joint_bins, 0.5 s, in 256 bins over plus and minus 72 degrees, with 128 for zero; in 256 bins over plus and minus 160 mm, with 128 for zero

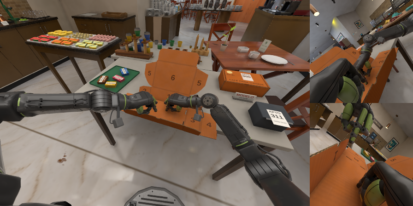R joints 40 25 -37 90 81 -57 -41, 526 -17 813, 16 42 -90, 29 85 44, 0, tips 21 44 80, 17 48 125, 6 43 74, -10 40 66, -23 39 59. L joints 93 57 -105 124 53 -16 35, 439 50 893, 24 -41 -88, -47 75 -47, 0, tips 21 -44 81, 16 -55 127, 6 -44 74, -10 -40 66, -22 -38 60. Torso joints 313. Base. Head 6 45. Camera 101 9 1284, 70 7 -71, 10 -99 0

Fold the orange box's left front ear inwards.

128 128 128 128 128 128 128 0 128 128 128 128 128 128 128 128 128 128 128 128 128 128 128 167 132 79 130 151 163 108 0 128 128 128 129 135 126 128 128 128 128 128 128 128 128 128 128 128 128 128 128 128
